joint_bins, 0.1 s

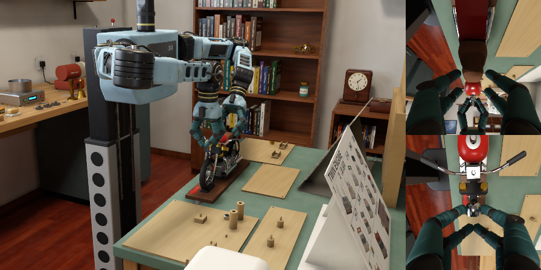R joints 96 48 -101 131 88 -83 82, 337 -140 978, 0 0 -100, 100 1 0, 23, tips 19 -19 131, 19 20 131, -19 7 127, -19 -7 127. L joints 86 62 -105 132 -87 42 63, 338 46 968, 0 -62 -79, 100 0 0, 41, tips 19 28 131, 19 -29 131, -19 -29 131, -19 29 131. Torso joints 737. Base. Camera 803 -1242 1370, -38 88 -29, 91 40 2

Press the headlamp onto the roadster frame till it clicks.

127 128 127 128 127 129 128 19 128 128 128 128 128 128 128 128 128 128 128 128 128 128 128 128 128 128 128 63 128 128 127 128 130 127 128 130 127 128 126 127 128 128 128 128
